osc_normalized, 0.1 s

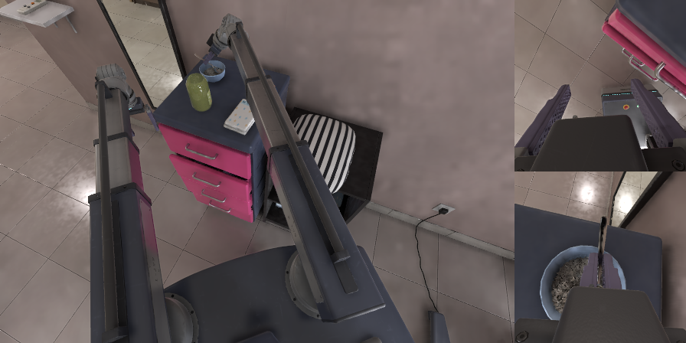R 1010 -95 67, 46 44 -77, 80 -59 14, 6. L 733 210 12, 0 0 -100, 0 -100 0, 80. Camera 27 -20 698, 50 -16 -85, -30 -95 0

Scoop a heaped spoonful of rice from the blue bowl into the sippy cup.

[-0.012, -0.019, 0.012, 0.019, -0.012, 0.000, 1.00, 0.000, 0.000, 0.000, 0.000, 0.000, 0.000, -1.00]
